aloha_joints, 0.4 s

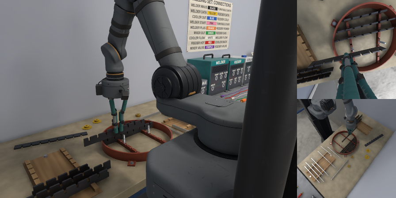R joints -1 -2 20 130 -8 34 -37, 496 19 95, 0 1 -100, 50 -87 -1, 11. Torso joints 792. Base. Camera -122 402 440, 72 -63 -30, -66 -75 -1
[-0.015, -0.035, 0.356, 2.270, -0.133, 0.594, -0.637, 0.08, 0.792, 0.000, 0.000, 0.000]

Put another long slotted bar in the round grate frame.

[0.162, 0.003, 0.294, 2.418, -0.120, 0.490, -0.813, 0.00, 0.792, 0.000, 0.000, 0.000]
